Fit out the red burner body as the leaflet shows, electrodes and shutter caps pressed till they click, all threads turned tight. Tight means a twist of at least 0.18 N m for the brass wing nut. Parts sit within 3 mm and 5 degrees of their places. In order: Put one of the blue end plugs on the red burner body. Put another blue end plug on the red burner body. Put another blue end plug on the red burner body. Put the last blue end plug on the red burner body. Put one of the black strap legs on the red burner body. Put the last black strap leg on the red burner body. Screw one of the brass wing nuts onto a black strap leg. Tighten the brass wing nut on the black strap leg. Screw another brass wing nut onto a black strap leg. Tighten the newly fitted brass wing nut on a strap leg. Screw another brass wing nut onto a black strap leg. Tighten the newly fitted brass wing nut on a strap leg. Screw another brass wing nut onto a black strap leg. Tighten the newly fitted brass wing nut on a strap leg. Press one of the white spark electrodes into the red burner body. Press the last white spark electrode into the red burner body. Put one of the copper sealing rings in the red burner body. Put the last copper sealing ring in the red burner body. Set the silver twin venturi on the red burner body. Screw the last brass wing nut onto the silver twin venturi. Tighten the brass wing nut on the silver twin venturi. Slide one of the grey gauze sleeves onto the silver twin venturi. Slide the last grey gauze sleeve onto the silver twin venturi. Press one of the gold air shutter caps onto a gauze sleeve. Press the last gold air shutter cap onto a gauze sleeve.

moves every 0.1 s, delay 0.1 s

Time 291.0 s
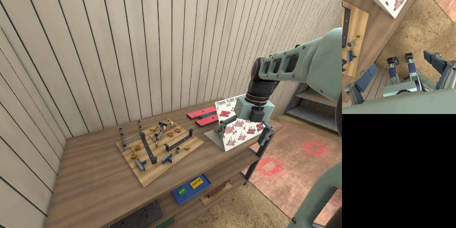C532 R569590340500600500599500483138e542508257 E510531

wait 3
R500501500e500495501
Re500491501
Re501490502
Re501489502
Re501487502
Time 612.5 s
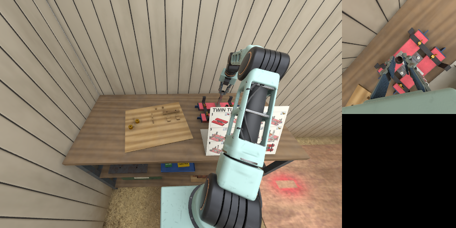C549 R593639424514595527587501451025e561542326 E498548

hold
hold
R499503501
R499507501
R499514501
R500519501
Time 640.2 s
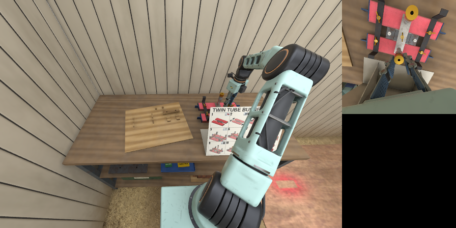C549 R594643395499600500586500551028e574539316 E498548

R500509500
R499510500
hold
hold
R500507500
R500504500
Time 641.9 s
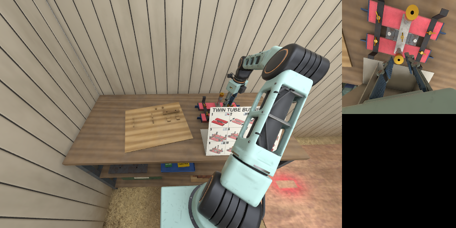C549 R594643395500600501586500551039e574538316 E498548

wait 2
R500495500
R500489500
R500480501
R500472503e500493495
R499463507e498495497
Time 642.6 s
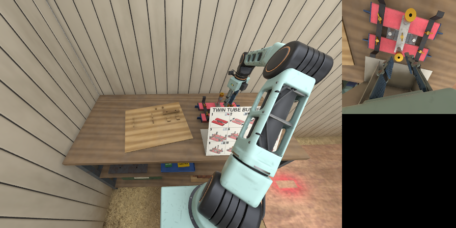C549 R594635395500600501586500551039e573536314 E498548

R500458510500500500540
R499457513500500500540
R499462513499500500538
R500472511
R500483507
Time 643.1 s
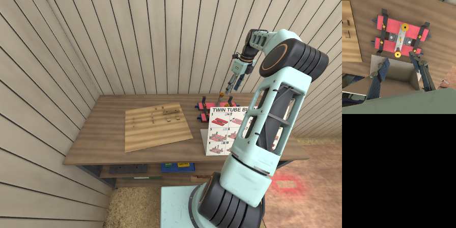C549 R594614401500600500586500551080e570536317 E498548

R500493503
hold
hold
hold
hold
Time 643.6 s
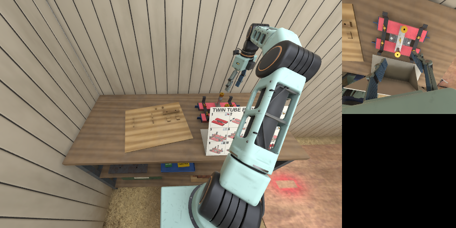C549 R594612402500600500586500551080e570537318 E498548

hold
hold
hold
hold
hold
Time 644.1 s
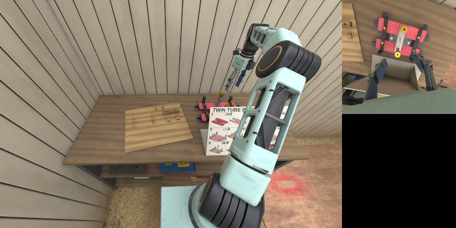C549 R594612402500600500586500551080e570537318 E498548

done
